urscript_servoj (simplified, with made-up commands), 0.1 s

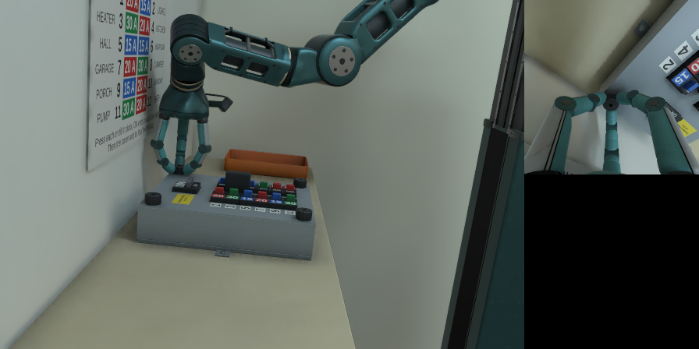R joints -27 38 62 -40 -105 -86, 548 163 78, 2 1 -100, -25 97 0, 18, tips 0 -18 151, 15 9 151, -15 9 151. Torso joints 763. Base. Camera 291 1100 300, 10 -97 -23, -99 -13 10
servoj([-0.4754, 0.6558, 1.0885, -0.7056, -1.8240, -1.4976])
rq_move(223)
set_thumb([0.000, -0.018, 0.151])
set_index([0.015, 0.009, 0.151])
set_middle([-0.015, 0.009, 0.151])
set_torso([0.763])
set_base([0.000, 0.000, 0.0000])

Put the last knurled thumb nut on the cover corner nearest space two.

servoj([-0.4729, 0.6653, 1.0709, -0.7021, -1.8443, -1.4688])
rq_move(249)
set_thumb([0.000, -0.007, 0.146])
set_index([0.002, 0.001, 0.144])
set_middle([-0.001, 0.001, 0.144])
set_base([0.000, 0.000, -0.0005])
